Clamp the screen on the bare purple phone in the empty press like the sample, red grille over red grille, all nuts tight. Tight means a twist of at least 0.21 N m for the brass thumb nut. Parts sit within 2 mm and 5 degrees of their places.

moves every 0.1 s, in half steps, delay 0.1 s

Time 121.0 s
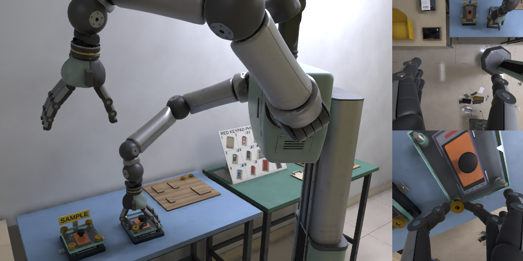C517 R443684535500600500599500514024t500477645i523588640m500519646r477588640e483577585 L434550437480597516586510550126t500576645i523426647m500426647r477426647e517491397

R502498501499594502500i500499501
R502498501501616503500
R502498501502618501500t500505498i500498501m500493498r500499501
R502498501500620500500i500497502m500491498r500498502
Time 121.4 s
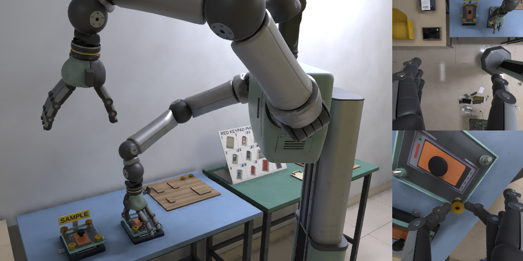C517 R443684535500600500586500449023t500478644i523587640m500520646r477586640e486581586 L434550437480597516586510550126t500576645i523426647m500426647r477426647e517491397

R500498500499622502500t500505498i500496502m500490497r500497502
R499498502501622503500t500506498i500495503m500488496r500494503
R499498502502620501500t500506498m500487495r500494503
R499498502500620500500i500496502r500495503e507518492
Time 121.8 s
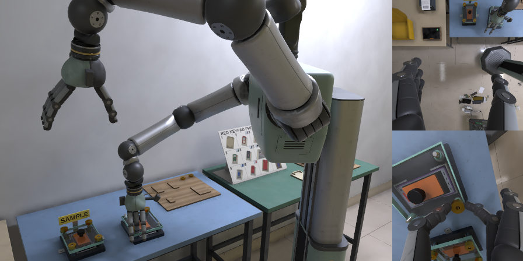C517 R443684534500600500513500401022t500480644i523583643m500520646r477583643e489587586 L434550437480597516586510550126t500576645i523426647m500426647r477426647e517491397

R499498504501620503500
R500498506501620503500m500487496r500498501
R500498506502620501500i500498501
R502498507502622501500
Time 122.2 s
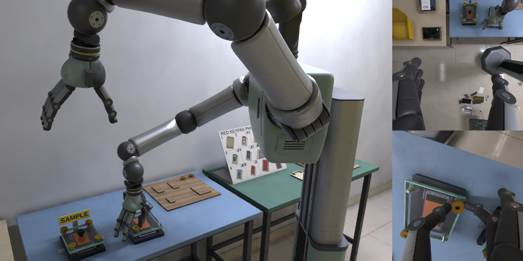C517 R443684534500600499431500428022t500479644i523580644m500519646r477579645e491592585 L434550437480597516586509550126t500576645i523426647m500426647r477426647e517491397

R502498507502620501500t500505499m500490497
R504498506499620502500t500502499i500500499m500497499
R505498504499602502500t500499500i500501499m500501500e506510496
R504498501500520500500e480470503
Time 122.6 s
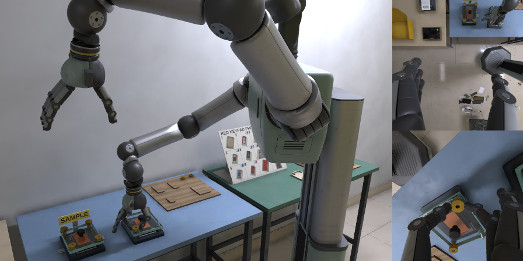C517 R443684535500600499400500507023t500479644i523578645m500519646r477578645e494597584 L434550437480597516586509550126t500576645i523426647m500426647r477426647e517491397

R502498501500432500500t500499500m500501500e463442507
R501498503500390500500t500498500i500501500m500501500
R502498501501380498500t500497500m500502500
R503498499501380498500t500497500m500502500e481470493
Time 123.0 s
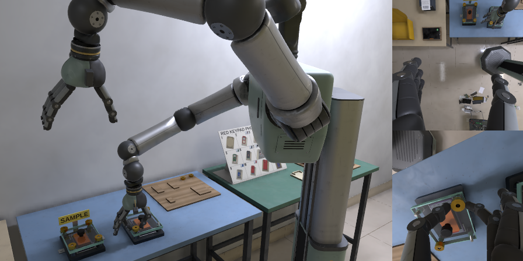C517 R443684535500600500408500461027t500478644i523580644m500522647r477578645e490589586 L434550437480597516586510550126t500576645i523426647m500426647r477426647e517491397

R502498501498380499500t500499500
R503498503498382499500t500499501i500511494m500502500r500512494
R504498501500380500500t500500501i500522485m500498500r500524484
R503498499500382500500t500503501m500495500
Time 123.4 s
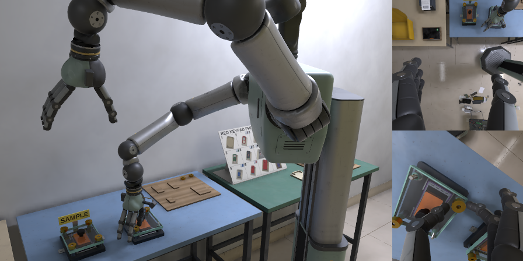C517 R443684535500600500473500404031t500476644i523585642m500524647r477584643e487583586 L434550437480597516586510550126t500576645i523426647m500426647r477426647e517491397

R501498498500380500500t500504500e483470487
R500498500500380500500t500505500i500506495m500495500r500506495
R501498503500396500500t500502499i500501499m500496498r500501499
R504498501500480500500t500505498i500496504m500491496r500498502
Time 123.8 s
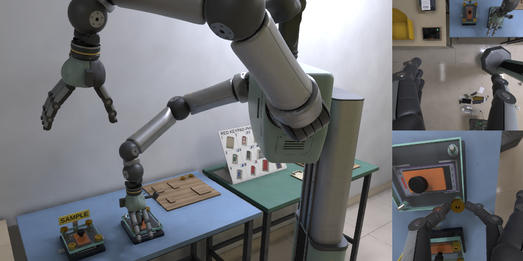C517 R443684534500600500557501418024t500478645i523602629m500520647r477602629e484577585 L434550437480597516586510550126t500576645i523426647m500426647r477426647e517491397

R504498501500568500500t500506497i500494505m500488495r500494505
R503498503500612500500i500494505r500494505
R503498503500620500500t500508498i500494505m500489497r500494505e510524497
R503498503500620500500i500494505r500494505
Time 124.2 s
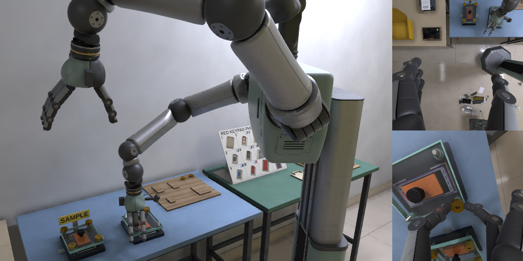C517 R443684534500600500513500401022t500479644i523596634m500518646r477597634e485580585 L434550437480597516586509550126t500576645i523426647m500426647r477426647e517491397

R504498501499620502500i500493505r500493505
R504498501499622502500m500488496r500493504
R502498501500618500500r500493504
R502498501502618501500i500496502m500487496r500493504
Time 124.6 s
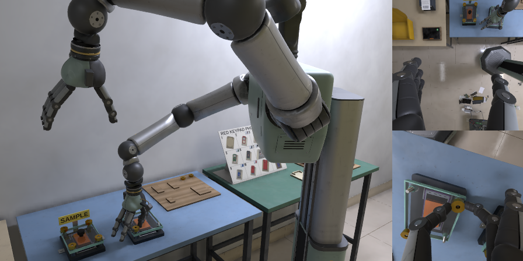C517 R443684534500600499431500428021t500480644i523589640m500519646r477589639e488586586 L434550437480597516586510550126t500576645i523426647m500426647r477426647e517491397

R504498501502620501500t500505498m500490497e509520493
R504498501500622500500t500502499i500500501m500497499r500501500
R504498501500610500500t500499500i500503499m500501500r500504498
R504500501500570500500
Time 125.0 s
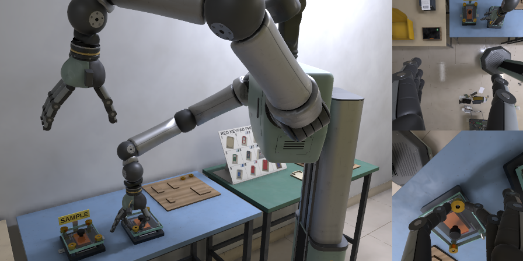C517 R443684534501600500400501507022t500480645i523587641m500520646r477586641e490591586 L434550437480597516586509550126t500576645i523426647m500426647r477426647e517491397

R504500501499528502500t500499500m500501500
R502498501t500499500r500501499
Rt500496500m500502500
Rm500503500
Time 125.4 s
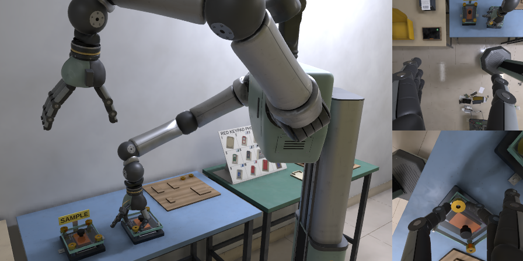C517 R443684534500600499404500529026t500478645i523589640m500522647r477588640e492593586 L434550437480597516586510550126t500576645i523426647m500426647r477426647e517491397

hold
R502498501500490500500t500498500i500505496m500501500r500505496
R502498501500450500500i500506495r500509493e482476495
R502498501500406500500t500499500i500507495r500510493
R501496503500386500500t500499500i500509493r500509493e478464496
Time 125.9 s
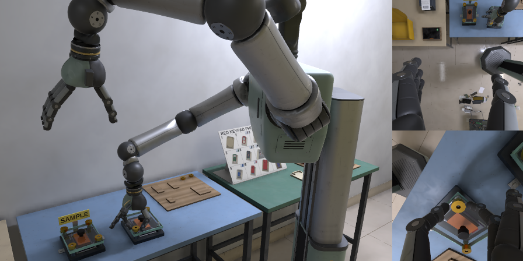C517 R443684534500600499401500513032t500475645i523592638m500524647r477592637e491591586 L434550437480597516586510550126t500576645i523426647m500426647r477426647e517491397

R502498501500380500500i500508494r500506495
R501498503500382500500r500504497
R504498501501380498500
R502498501499380497500
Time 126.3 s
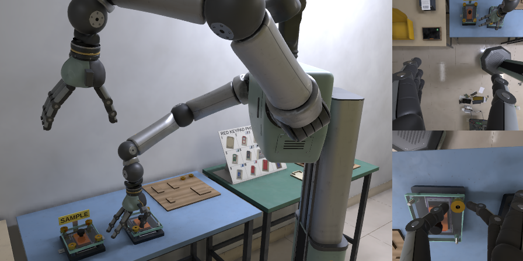C517 R443684534500600500426500433032t500474645i523601631m500524647r477601630e487584586 L434550437480597516586510550126t500576645i523426647m500426647r477426647e517491397

R502498501498380499500t500501500i500501499m500498500e482470491
R502498501500380500500t500504500m500495500
R502496501500380500500m500495500
R502498501500382500500t500504500m500495500
